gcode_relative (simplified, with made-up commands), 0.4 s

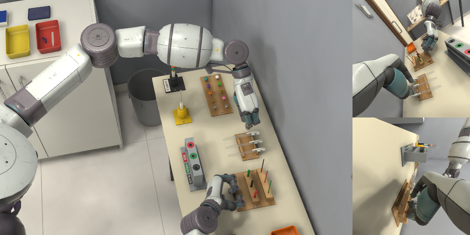R 812 -78 848, 85 -5 -52, 9 99 5, 4, tips 24 41 133, 27 76 135, 9 54 93. L 926 136 905, 6 -11 -99, -1 99 -11, 4, tips 22 -41 154, 24 -75 155, 9 -54 93. Base. Camera 416 -693 2241, 17 56 -81, 94 -34 -3

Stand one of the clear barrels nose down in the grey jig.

T2 G91 G1 X8.8 Y-0.6 Z-39.4 A4.7 B8.8 C-2.7 S3.8
